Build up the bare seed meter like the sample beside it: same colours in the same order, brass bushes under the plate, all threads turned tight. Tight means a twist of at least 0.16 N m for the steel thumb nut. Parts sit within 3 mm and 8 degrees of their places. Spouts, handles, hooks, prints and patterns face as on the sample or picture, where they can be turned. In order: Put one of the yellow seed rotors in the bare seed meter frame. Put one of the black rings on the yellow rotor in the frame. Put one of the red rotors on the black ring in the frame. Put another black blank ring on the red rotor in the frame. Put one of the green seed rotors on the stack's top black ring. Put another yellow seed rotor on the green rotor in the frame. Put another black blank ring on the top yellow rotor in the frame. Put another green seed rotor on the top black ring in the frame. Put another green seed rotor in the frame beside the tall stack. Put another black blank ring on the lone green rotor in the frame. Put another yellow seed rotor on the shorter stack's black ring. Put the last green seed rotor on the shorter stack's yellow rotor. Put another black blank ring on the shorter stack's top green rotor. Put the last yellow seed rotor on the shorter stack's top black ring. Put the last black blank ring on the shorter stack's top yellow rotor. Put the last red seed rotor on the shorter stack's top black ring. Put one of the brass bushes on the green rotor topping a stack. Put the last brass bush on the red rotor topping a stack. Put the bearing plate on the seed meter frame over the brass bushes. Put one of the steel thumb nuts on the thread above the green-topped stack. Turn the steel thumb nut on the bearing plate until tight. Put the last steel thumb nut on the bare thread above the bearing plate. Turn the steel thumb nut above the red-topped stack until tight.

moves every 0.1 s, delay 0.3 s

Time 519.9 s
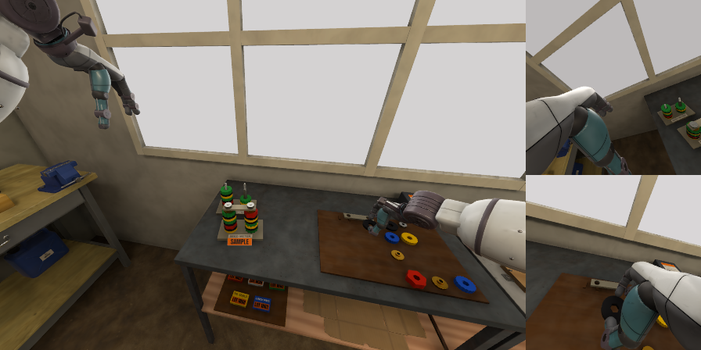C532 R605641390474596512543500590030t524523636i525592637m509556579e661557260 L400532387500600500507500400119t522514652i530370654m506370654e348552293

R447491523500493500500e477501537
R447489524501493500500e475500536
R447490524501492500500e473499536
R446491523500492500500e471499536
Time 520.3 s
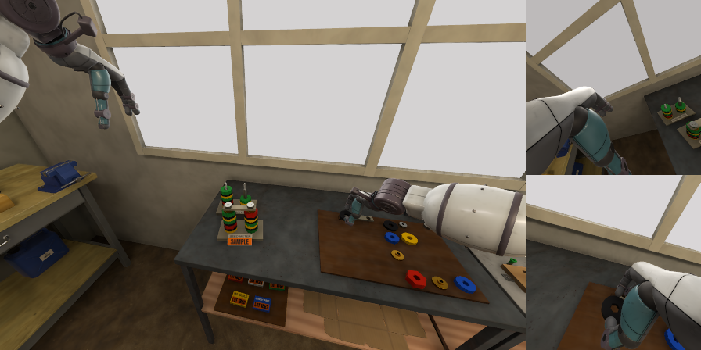C532 R584637399472596509533501594030t524524636i524592637m509556579e653557275 L400532387500600500507500400119t522514652i530370654m506370654e348552293

R447490523500493500500e470499535
R447489524500493500500e468498534
R447490524501492500500e466498533
R447490524501492500500e464497533
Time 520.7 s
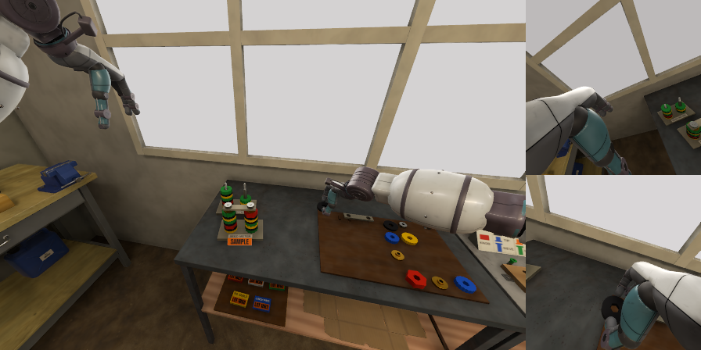C532 R562633409472596506523500597030t524524636i524592637m509556579e642556290 L400532387500600500507500400119t522514652i530370654m506370654e348552293

R447490523501493500500e463498531
R447491523500493500500e461499530
R447490523500493500500e459498529
R447490524500493500500e456498527
